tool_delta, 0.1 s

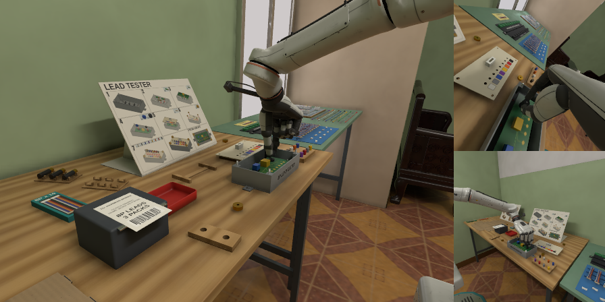R 153 250 805, 3 100 5, 55 -6 83, 5, tips 22 47 176, 23 83 178, 9 64 89, -15 60 80, -31 60 72. Base. Camera 317, 1 31 95, 100 -2 0

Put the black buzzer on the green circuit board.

R501499500500499500495t505534487i505468486m500500500r500500500l501499501 B500500500
